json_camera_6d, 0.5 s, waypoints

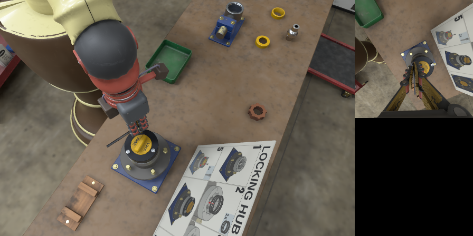R -100 20 579, -1 41 91, 60 73 -33, 4. Camera 726, 1 -40 -91
{"arm": {"position": [-0.100, 0.020, 0.579], "rotation": [0.801, -0.543, 0.252, 0.599, 0.732, -0.326], "gripper": 0.004}}

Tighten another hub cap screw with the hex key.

{"arm": {"position": [-0.095, 0.020, 0.573], "rotation": [0.095, -0.907, 0.409, 0.995, 0.091, -0.029], "gripper": 0.000}}
